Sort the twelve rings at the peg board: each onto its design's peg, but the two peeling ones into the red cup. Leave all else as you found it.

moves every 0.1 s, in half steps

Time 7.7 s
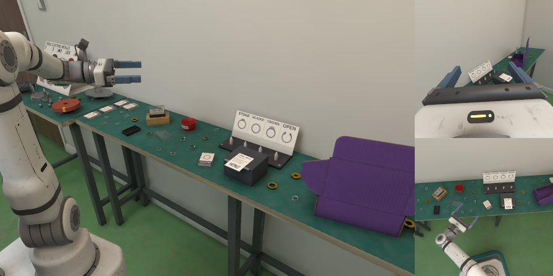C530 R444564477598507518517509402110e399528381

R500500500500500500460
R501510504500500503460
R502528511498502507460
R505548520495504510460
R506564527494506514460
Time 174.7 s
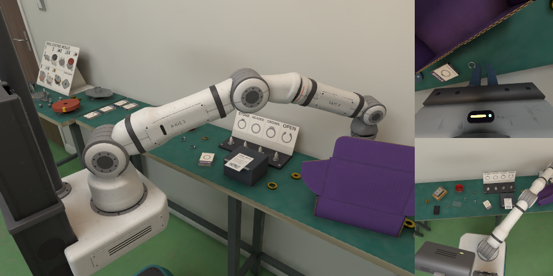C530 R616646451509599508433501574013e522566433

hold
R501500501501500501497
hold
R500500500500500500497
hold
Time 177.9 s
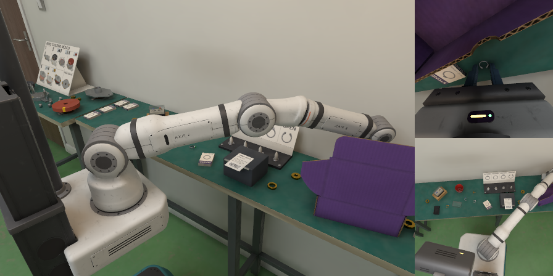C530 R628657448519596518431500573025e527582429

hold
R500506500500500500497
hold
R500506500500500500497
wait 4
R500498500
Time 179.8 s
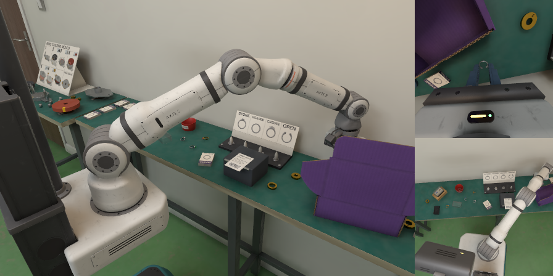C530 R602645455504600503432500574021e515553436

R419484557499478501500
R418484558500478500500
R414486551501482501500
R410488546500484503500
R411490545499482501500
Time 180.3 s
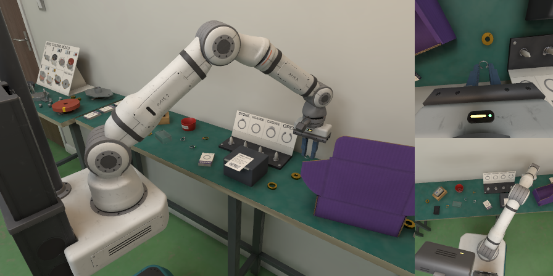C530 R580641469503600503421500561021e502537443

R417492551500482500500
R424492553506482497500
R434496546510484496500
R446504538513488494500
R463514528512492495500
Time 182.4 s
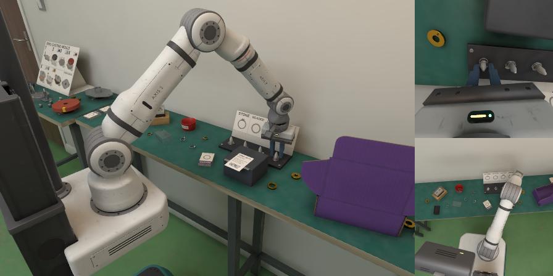C530 R559653485506599512411500546021e494531450

hold
hold
hold
R500500500500500500517
hold
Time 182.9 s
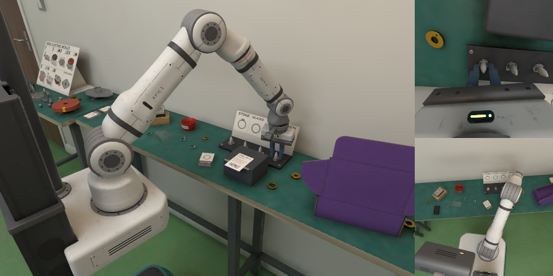C530 R559654485506599512411500547021e495532450

hold
hold
hold
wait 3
R500490500
R500480500
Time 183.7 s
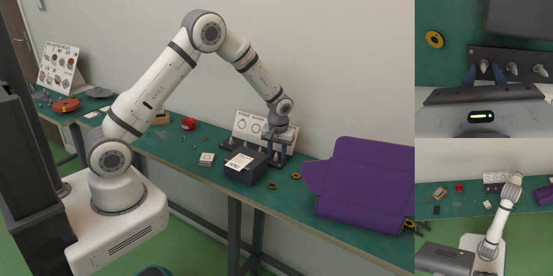C530 R559653485506599512411500547038e494532450

R500466500
R500456500
R497442500
R494432497
R489424494
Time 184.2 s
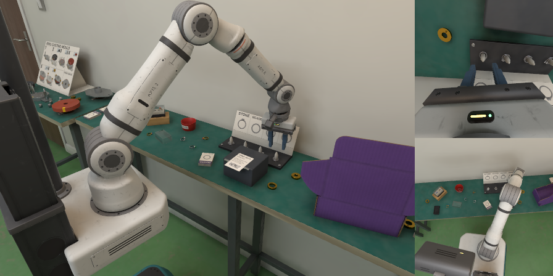C530 R559640485507599512411500546038e489525447

R481422491
R472432487
R467444484
R470460484
R475470487
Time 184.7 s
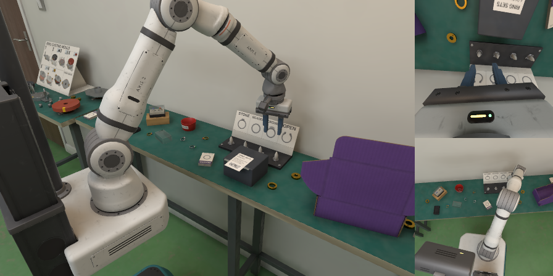C530 R552624482507599512411500546038e477516442

R483480491
R489488494
R494494497
hold
hold
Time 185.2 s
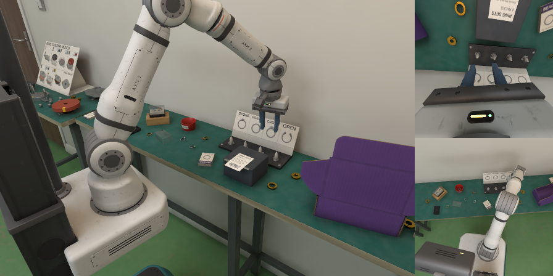C530 R549621481507599512411500547038e474514440

hold
hold
hold
hold
hold
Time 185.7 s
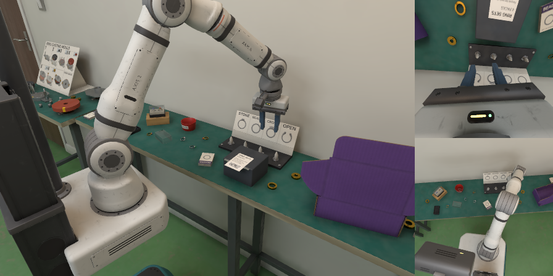C530 R549621481506599512411500546038e474514440

hold
hold
hold
hold
hold
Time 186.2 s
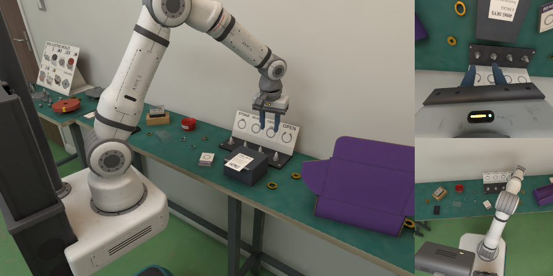C530 R549621481506599512411500546038e474514440

done
